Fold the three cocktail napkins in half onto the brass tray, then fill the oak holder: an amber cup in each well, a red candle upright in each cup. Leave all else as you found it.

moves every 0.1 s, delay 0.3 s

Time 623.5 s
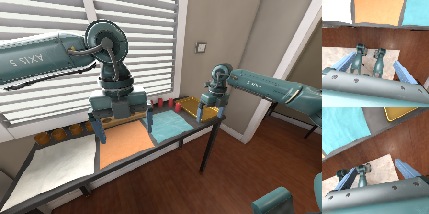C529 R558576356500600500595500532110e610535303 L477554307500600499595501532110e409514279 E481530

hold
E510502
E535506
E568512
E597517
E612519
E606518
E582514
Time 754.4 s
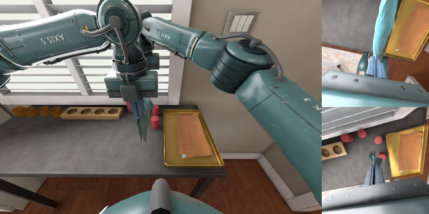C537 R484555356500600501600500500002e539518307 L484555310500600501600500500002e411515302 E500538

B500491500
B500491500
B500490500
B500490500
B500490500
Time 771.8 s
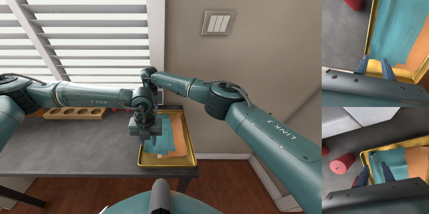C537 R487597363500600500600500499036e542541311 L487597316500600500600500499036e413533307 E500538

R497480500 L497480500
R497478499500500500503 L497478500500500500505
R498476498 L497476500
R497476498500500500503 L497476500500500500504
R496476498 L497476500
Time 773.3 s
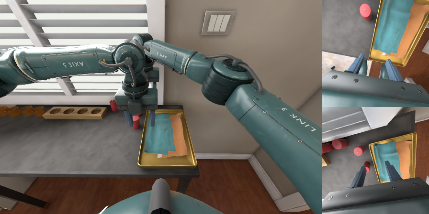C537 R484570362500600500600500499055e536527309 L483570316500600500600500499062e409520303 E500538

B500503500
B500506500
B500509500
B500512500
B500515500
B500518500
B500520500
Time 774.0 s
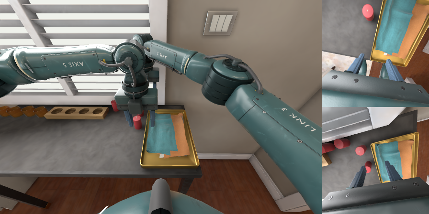C537 R484570362500600500600500499055e537527309 L483570316500600500600500499062e410520303 E500538

B500523500
B500525500
B500528500
B501530500
B501531500
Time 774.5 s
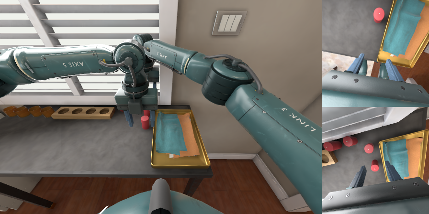C537 R484570362500600500600500499055e536527309 L483570316500600500600500499062e409520303 E500538

R500500500 B500533500
B500535500
B500537500
B500538500
B500538500
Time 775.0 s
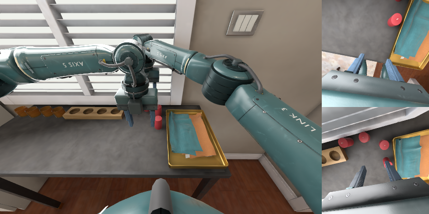C537 R484570361500600500600500499055e539527309 L483570316500600500600500499062e411520303 E500538

B500539500
B500540500
B500540500
B501539500
B501539500
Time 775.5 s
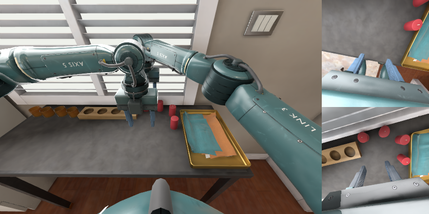C537 R484570361500600500600500499055e539527309 L483570316500600500600500499062e412520303 E500538

B500539501
B500538501
B500538500
B500536500
B500535500
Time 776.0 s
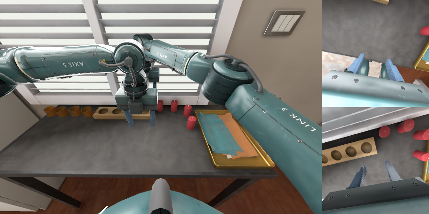C537 R484570362500600500600500499055e539527309 L483570316500600500600500499062e412520303 E500538

B500533500
B500532500
B500530500
B501527500
B501525500
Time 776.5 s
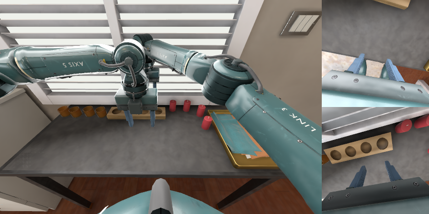C537 R484570361500600500600500499055e538527309 L483570316500600500600500499062e411520303 E500538

B500522500
B500520500
B500517500
B500515500
B500512500
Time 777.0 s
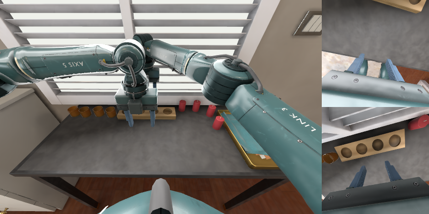C537 R484570362500600500600500499055e537527309 L483570316500600500600500499062e410520303 E500538

B500509500
B500505500
hold
hold
R508500498 L493501504501499500500
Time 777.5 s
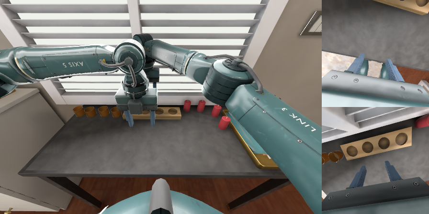C537 R484570361500600500600500499055e537527309 L483570316500600500600500499062e410520303 E500538

R516500496 L484501508502498500500
R523499494 L477502512502498500500
R526499493 L472502514502497500500
R530499492 L468502516503497500500
R534499491 L466502517504497501500
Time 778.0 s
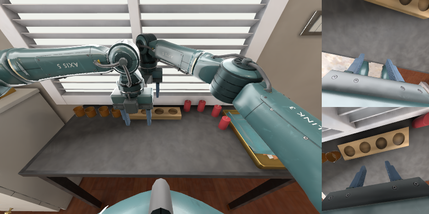C537 R490570360500600500600500499055e546526311 L478570319500600502600500501062e404521300 E500538

R536498491 L465503518504496501500
R538499490 L465503519503496500500
R538499489 L467503520503496500500e483502485
R538499489 L470503520504496501500e486502487
R537499490 L476503519504497501500
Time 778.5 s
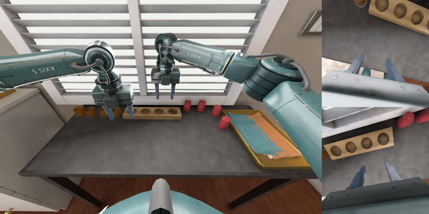C537 R510569354500600501600500499055e568527311 L458572329500600509600499508062e392525292 E500538

R536499490 L480504519503497500500
R534499491 L484505519503497500500
R533499491 L487506520503497501500
R531500491 L489508521503498501500
R530500490 L490510522503498501500
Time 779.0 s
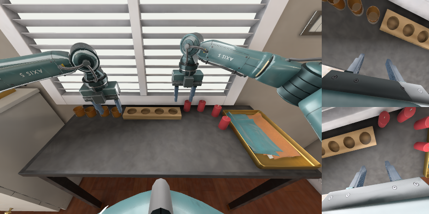C537 R528568349499600501600501499055e588528305 L447574339499599514599499513062e386527288 E500538

R530500490 L490511523504497501500
R531500490 L491512524504497500500
R532500489 L491513524503497500500
R531500489 L492514523503498501500
R530500490 L493514522503498501500
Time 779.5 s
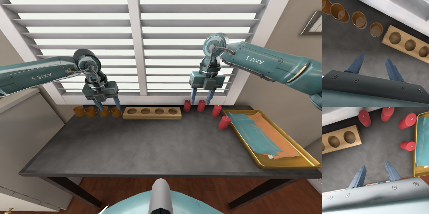C537 R546568343500600500600500499055e602529297 L440580352496598520598500519062e387530290 E500538

R529500490 L493513522503498500500
R527500490 L493512521502498500500
R525500491e516498482 L494512519502498501500
R522500493e513499485 L495511516502498501500e506501505
R518500493 L496509514502499500500
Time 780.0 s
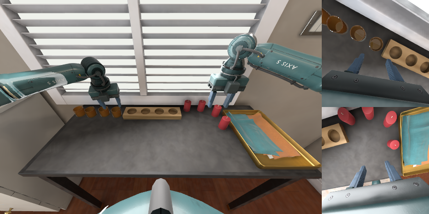C537 R561568338500600501600500499055e613531287 L437587363495597524598500522062e390533293 E500538

R514501495 L497506511502499500500
R510500497 L498505507
R505500498 L499502504
hold
hold
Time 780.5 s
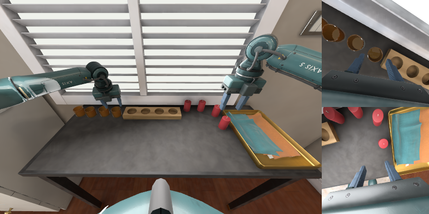C537 R570568335500600500600500499055e619532281 L435591370493596526597500524062e393534295 E500538

hold
L500504500
L501508501500500500497
L501511501
L501511501
L500511501
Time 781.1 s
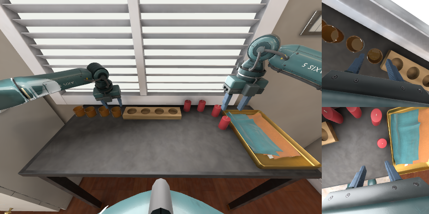C537 R570568335500600500600500499055e619532280 L435593370493596526597500524059e393535296 E500538

L500511501
L500511500
L500511500
L500509500
L500506500
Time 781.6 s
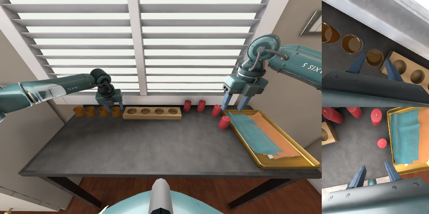C537 R570568335500600500600500499055e619532280 L435599371493596526597500524059e394538296 E500538

L500503500
hold
hold
L500500499500500500495
hold
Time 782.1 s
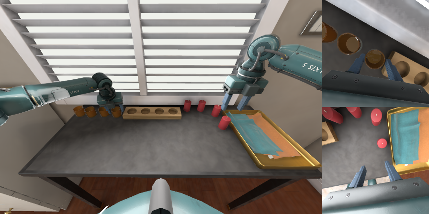C537 R570568335500600500600500499055e619532280 L435602371493596526597500524059e394539296 E500538

L500500500500500500495
hold
L500500500500500500495
hold
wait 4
L500494500
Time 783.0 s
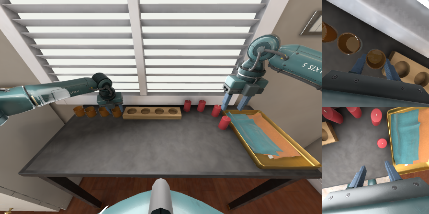C537 R570568335500600500600500499055e619532280 L435602370493596526597500524052e394539296 E500538

L500487500
L501481500
L501480499
L501482499
L502486500
L505492499
L509495500
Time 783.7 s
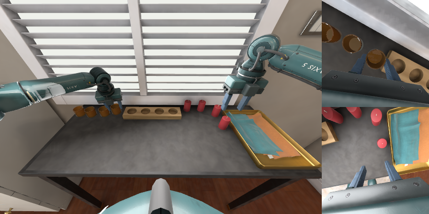C537 R570568335500600500600500499055e619532280 L435593370493596527597500524052e393536296 E500538

L514497500500501500500
L520497500500502500500
L526498499500502500500
L530498499501503500500
L534498499500504500500
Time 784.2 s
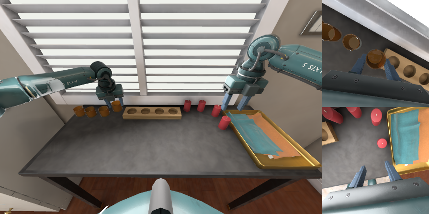C537 R570568335500600500600500499055e619532280 L440590370494596526597500523052e396534298 E500538

L537498499500503500500
L540498500500503500500
L542498500500504500500
L543498499500505500500
L544499499500504500500e531497512
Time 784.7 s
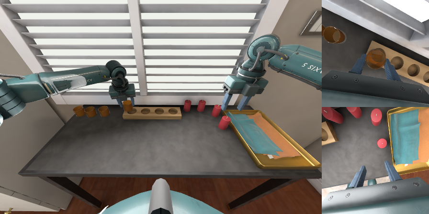C537 R570568335500600500600500499055e619532280 L460589370495596527598500518052e407534305 E500538

L544499499500504499500e532496511
R500500500 L544499500501504499500
L543499500501504500500
L541499499500504500500
L539499499500504500500
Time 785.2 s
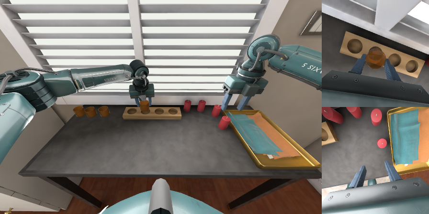C537 R570569335500600500600500499055e619532280 L482589369497596527599500510052e424533311 E500538

L535499500500504500500
L532499500500503500500
L528500499500502499500
L522500499501502500500
L517500500501502500500
